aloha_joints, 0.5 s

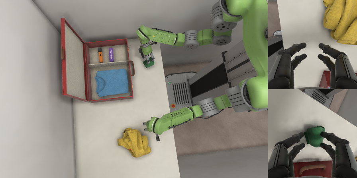R joints 13 -23 64 62 136 151 -3, 418 -200 50, -13 32 -94, -37 86 35, 45, tips 19 -31 147, 18 31 147, -18 31 147, -18 -30 147. L joints 13 -30 88 49 128 137 -59, 454 281 111, 0 0 -100, 100 9 0, 33, tips 18 25 147, 18 -25 147, -18 -25 147, -18 25 147. Torso joints 741. Base. Camera 565 253 1257, -2 -19 -98, -99 11 -1
[0.220, -0.516, 1.533, 0.855, 2.241, 2.383, -1.033, 0.26, 0.018, 0.025, 0.147, 0.018, -0.025, 0.147, -0.018, -0.025, 0.147, -0.018, 0.025, 0.147, 0.222, -0.396, 1.117, 1.077, 2.367, 2.632, -0.045, 0.36, 0.019, -0.031, 0.147, 0.018, 0.031, 0.147, -0.018, 0.031, 0.147, -0.018, -0.030, 0.147, 0.741, 0.000, 0.000, 0.000]

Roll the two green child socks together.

[0.220, -0.514, 1.532, 0.854, 2.241, 2.383, -1.032, 0.27, 0.018, 0.024, 0.147, 0.018, -0.024, 0.147, -0.018, -0.024, 0.147, -0.018, 0.025, 0.147, 0.052, -0.537, 1.188, 1.276, 2.192, 2.580, 0.104, 0.46, 0.019, -0.038, 0.147, 0.018, 0.038, 0.147, -0.018, 0.038, 0.147, -0.018, -0.037, 0.147, 0.741, 0.000, 0.000, 0.000]
